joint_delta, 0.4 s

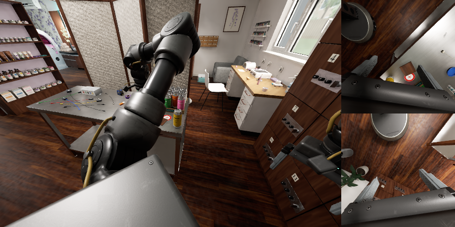R joints 128 -2 -104 95 -71 36 -172, 457 15 253, 0 0 -100, 0 100 0, 110. L joints 128 20 89 109 61 31 119, 256 652 209, -6 1 -100, 24 97 0, 108. Torso joints 710. Camera 96 76 572, 42 70 -58, 86 -52 0

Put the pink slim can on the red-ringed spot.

R500500500499500500500500 L454478548400511514445496
